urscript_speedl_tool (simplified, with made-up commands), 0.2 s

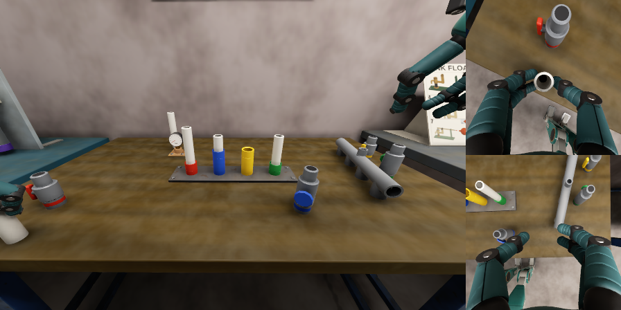R 308 35 269, -1 90 43, 100 0 1, 44, tips 0 -31 145, 12 30 146, -12 30 147. L -397 197 196, -17 91 39, 92 0 40, 21, tips 0 21 146, 12 -17 147, -12 -17 147. Base. Head 0 25. Camera 264, 0 42 91, 100 0 0

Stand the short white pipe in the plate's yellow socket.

right: speedl(in_tool([0.000, 0.000, 0.000, 0.00, 0.00, 0.00]), a=5)
right: rq_move(165)
right: set_thumb([0.000, 0.000, 0.000])
right: set_index([0.000, 0.000, 0.000])
right: set_middle([0.000, 0.000, 0.000])
left: speedl(in_tool([0.000, 0.000, 0.000, 0.00, 0.00, 0.00]), a=5)
left: rq_move(251)
left: set_thumb([0.000, -0.101, -0.050])
left: set_index([0.000, 0.078, -0.031])
left: set_middle([0.000, 0.077, -0.029])
set_base([0.000, 0.000, 0.00])
set_head([0.00, 0.00])
